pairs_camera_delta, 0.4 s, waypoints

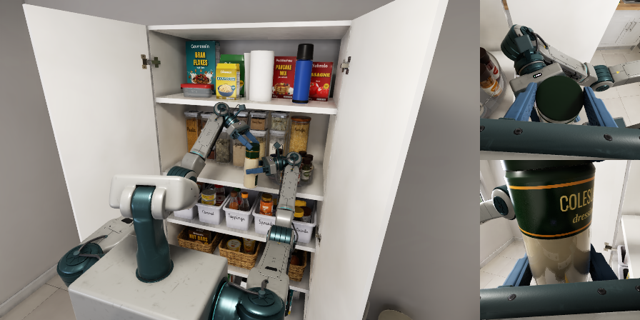R 36 39 1122, -99 16 -1, -6 -35 93, 62. L 57 -67 1084, 68 72 -15, -48 28 -83, 61. Camera 1903, 2 -94 -35

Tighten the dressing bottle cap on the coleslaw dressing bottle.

R: position x=-1 y=+0 z=-2 rotation rx=+0.3 ry=-1.2 rz=-0.4 grip=-9 | L: position x=-1 y=+1 z=-1 rotation rx=+0.4 ry=+1.1 rz=-0.1 grip=+27
